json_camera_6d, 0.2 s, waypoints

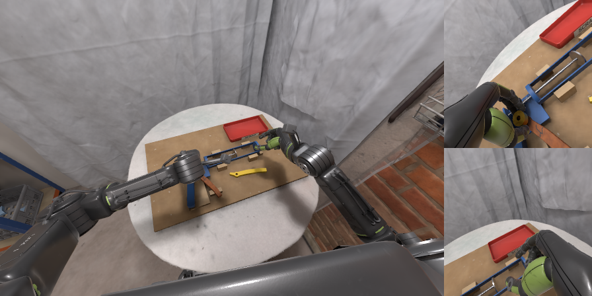R 139 -22 619, -67 16 72, 43 -71 56, 22, tips 15 21 124, 16 73 125, 7 44 74, -10 40 66, -21 39 60. L -93 85 640, 1 61 79, 26 77 -59, 23, tips 16 -27 124, 25 -64 125, 6 -65 125, -10 -43 56, -22 -42 51. Base. Head -9 52. Camera 625, 0 -61 -79
{"right": {"position": [0.139, -0.022, 0.619], "rotation": [-0.599, -0.688, -0.411, 0.432, -0.709, 0.558], "gripper": 0.022, "thumb": [0.015, 0.021, 0.124], "index": [0.016, 0.073, 0.125], "middle": [0.007, 0.044, 0.074], "ring": [-0.010, 0.040, 0.066], "little": [-0.021, 0.039, 0.060]}, "left": {"position": [-0.093, 0.085, 0.640], "rotation": [0.965, -0.212, 0.152, 0.260, 0.766, -0.588], "gripper": 0.023, "thumb": [0.016, -0.027, 0.124], "index": [0.025, -0.064, 0.125], "middle": [0.006, -0.065, 0.125], "ring": [-0.010, -0.043, 0.056], "little": [-0.022, -0.042, 0.051]}, "base": [0.000, 0.000, 0.000], "head": [-0.158, 0.908]}

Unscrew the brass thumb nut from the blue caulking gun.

{"right": {"position": [0.139, -0.022, 0.619], "rotation": [-0.599, -0.687, -0.411, 0.432, -0.709, 0.557], "gripper": 0.022, "thumb": [0.015, 0.020, 0.124], "index": [0.015, 0.073, 0.125], "middle": [0.006, 0.043, 0.074], "ring": [-0.010, 0.040, 0.065], "little": [-0.021, 0.039, 0.060]}, "left": {"position": [-0.093, 0.086, 0.640], "rotation": [0.997, 0.055, -0.055, -0.077, 0.790, -0.608], "gripper": 0.030, "thumb": [0.016, -0.024, 0.124], "index": [0.025, -0.068, 0.125], "middle": [0.006, -0.069, 0.125], "ring": [-0.010, -0.043, 0.056], "little": [-0.021, -0.042, 0.051]}, "base": [0.000, 0.000, 0.000], "head": [-0.160, 0.907]}
